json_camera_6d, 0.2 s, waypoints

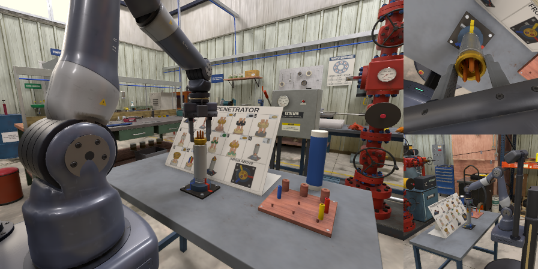R -6 12 646, 1 98 18, 97 -5 23, 46. Base. Camera 319, -1 -98 -18
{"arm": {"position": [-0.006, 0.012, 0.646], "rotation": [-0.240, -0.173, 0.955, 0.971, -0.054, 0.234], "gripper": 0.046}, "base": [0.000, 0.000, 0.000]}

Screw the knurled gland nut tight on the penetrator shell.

{"arm": {"position": [-0.006, 0.012, 0.646], "rotation": [0.226, -0.176, 0.958, 0.974, 0.029, -0.224], "gripper": 0.038}, "base": [0.000, 0.000, 0.000]}
